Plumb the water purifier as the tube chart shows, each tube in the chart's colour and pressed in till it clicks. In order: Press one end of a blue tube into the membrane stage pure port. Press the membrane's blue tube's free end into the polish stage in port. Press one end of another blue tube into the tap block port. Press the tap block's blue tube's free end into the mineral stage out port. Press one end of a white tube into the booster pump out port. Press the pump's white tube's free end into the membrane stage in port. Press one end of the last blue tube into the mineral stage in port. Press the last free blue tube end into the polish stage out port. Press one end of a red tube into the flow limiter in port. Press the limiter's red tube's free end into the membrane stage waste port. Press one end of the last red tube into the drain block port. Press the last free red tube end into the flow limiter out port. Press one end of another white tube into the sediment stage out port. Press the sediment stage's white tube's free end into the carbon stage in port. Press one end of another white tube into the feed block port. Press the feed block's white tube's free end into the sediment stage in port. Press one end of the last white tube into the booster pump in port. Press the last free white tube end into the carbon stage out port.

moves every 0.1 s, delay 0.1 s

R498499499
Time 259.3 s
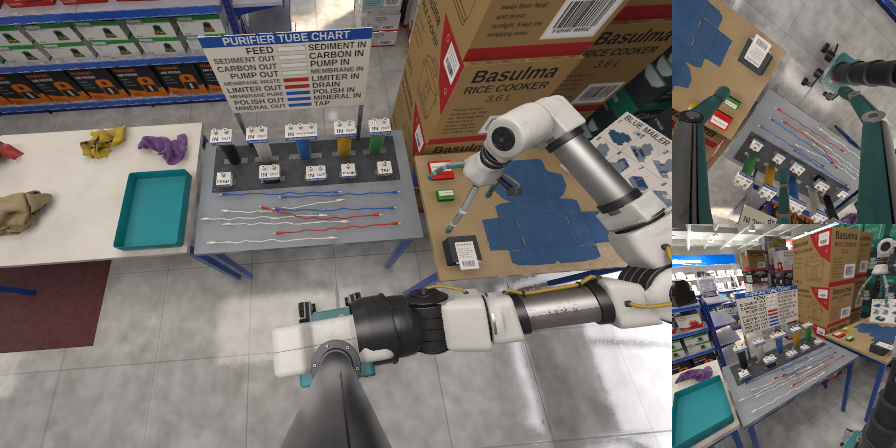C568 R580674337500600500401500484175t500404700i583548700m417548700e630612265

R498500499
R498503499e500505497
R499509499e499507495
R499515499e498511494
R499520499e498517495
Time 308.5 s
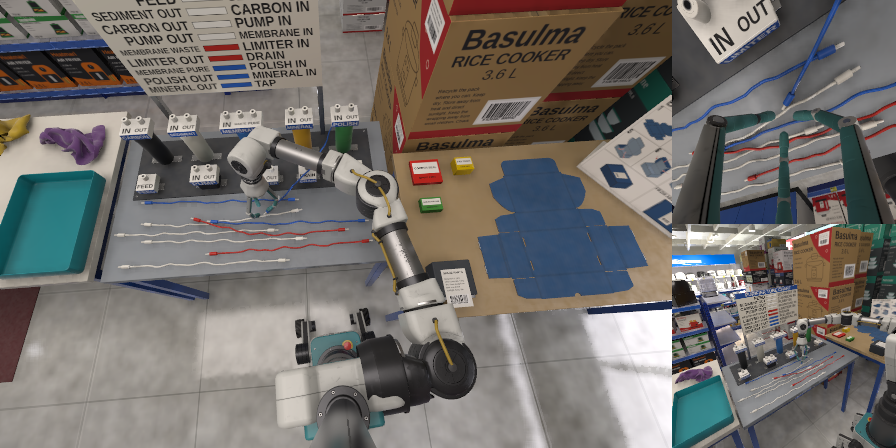C568 R429724353490599493558500418031t500478699i519512699m481511699e521649328

hold
hold
hold
hold
R506506506500498500500
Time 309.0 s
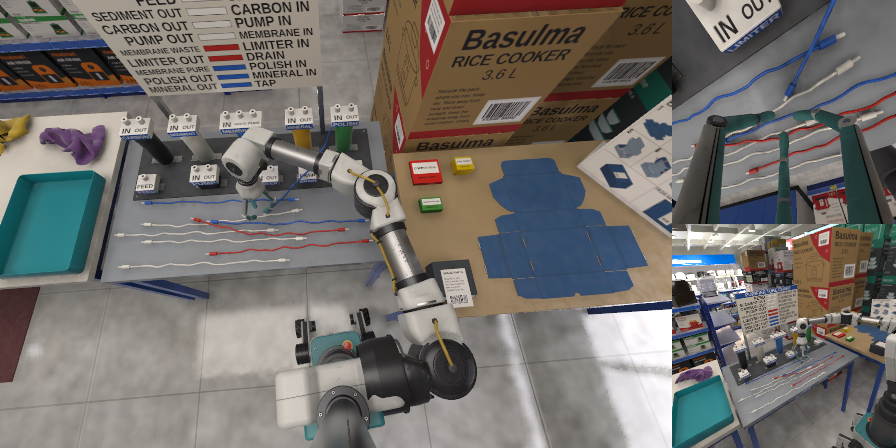C568 R428722351490599493558500418031t500478699i519512699m481511699e520647327

R512514513501497500500
R518523519501496500500
R518527519501496500500
R513526512500497499500
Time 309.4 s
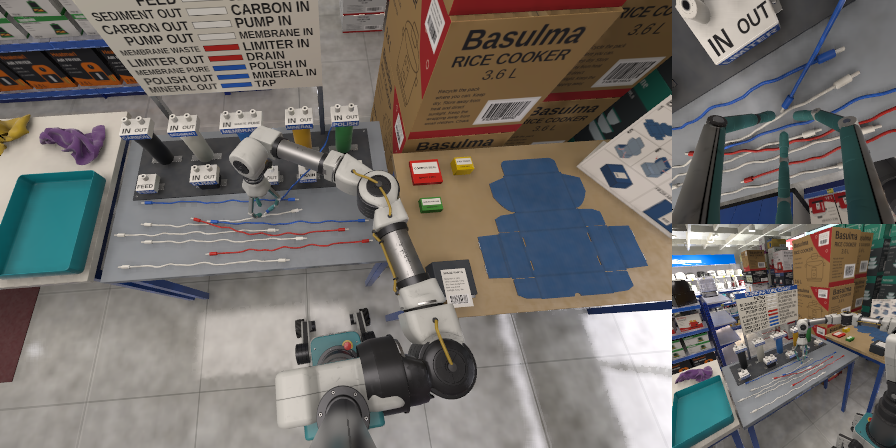C568 R432727355490599493560500420031t500478699i519512699m481511699e522649328

R507522506500498499500
R502514501
hold
hold
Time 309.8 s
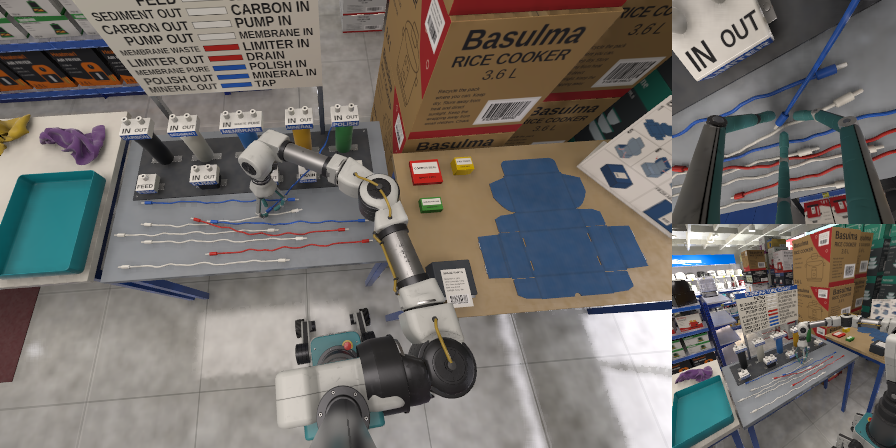C568 R434734357491599492562500422031t500478699i519512699m481511699e523654328

hold
R499499499
hold
R499500499
R499502498501500499500
R499504498
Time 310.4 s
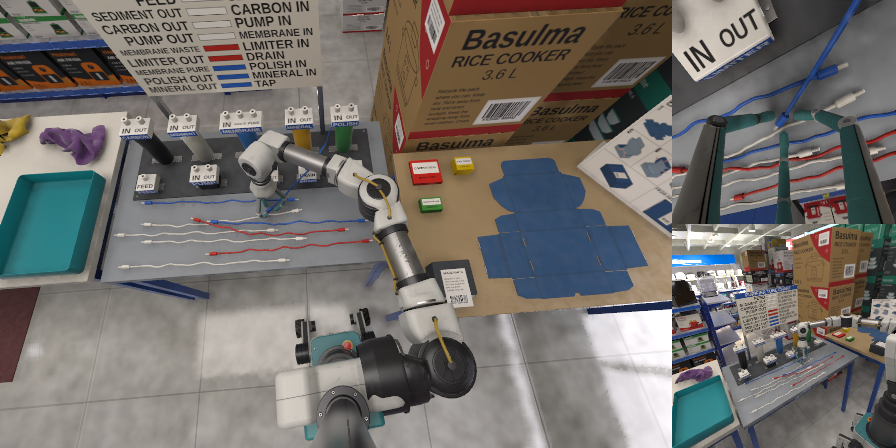C568 R434735358491599493562500422031t500478699i519512699m481511699e523654328

R499503498501501499500
R500501499
hold
hold
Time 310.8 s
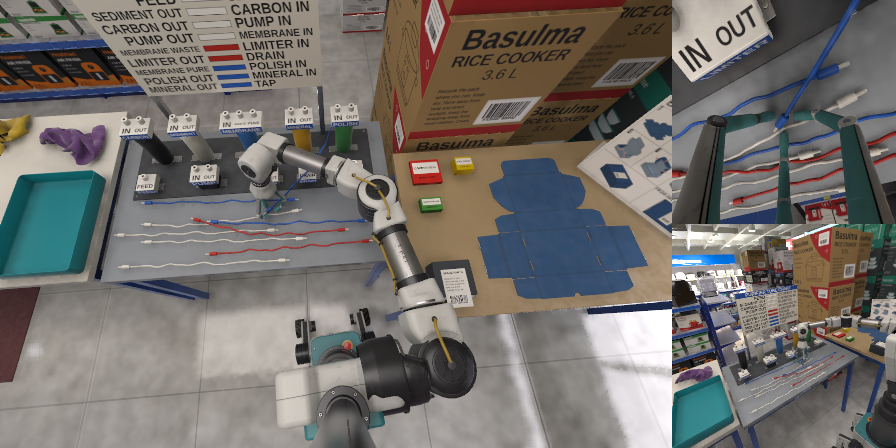C568 R434736357492599493561500421031t500478699i519512699m481511699e522654328

hold
Rt500503500i499499500m502499500
Rt500505500i497498500m504498500
Rt500505500
Rt500505500i497498500m504498500
Rt500505500i497498500m504498500
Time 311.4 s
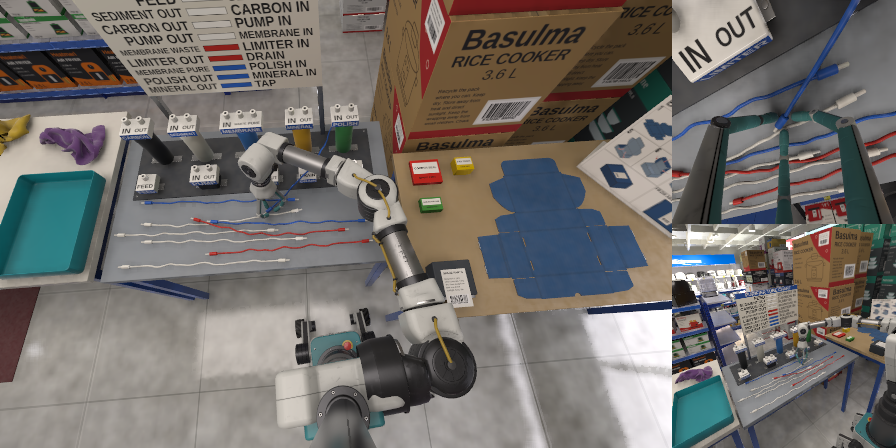C568 R434736358492599494561500421023t500483699i517510699m484509699e522654328

Rt500505500i497498500m504498500
Rt500501500i497498500m504497500
Rt500499500i501500500m504497500
Rm505497500
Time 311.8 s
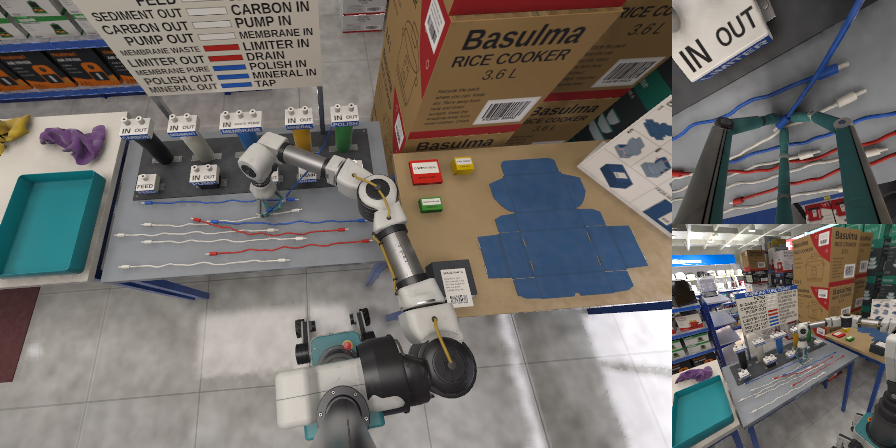C568 R434736358492599493561500421018t500486700i515509699m487508700e522654328

Rm505497500
Rm506497499
Rm506496499
Rm507496499
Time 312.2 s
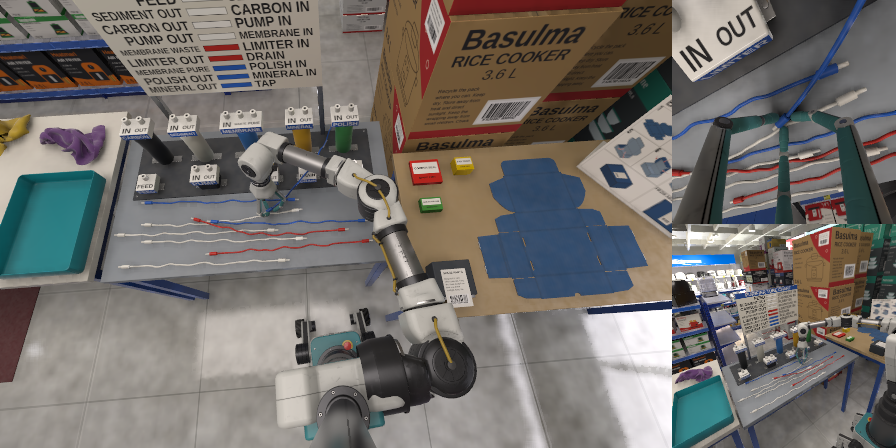C568 R434736358492599493561500421018t500485700i516509699m489506700e522654328

hold
Rt500503499i499499500m504498498
Rt500510497i490494497m512493495
Rt500517494i481489493m521488490
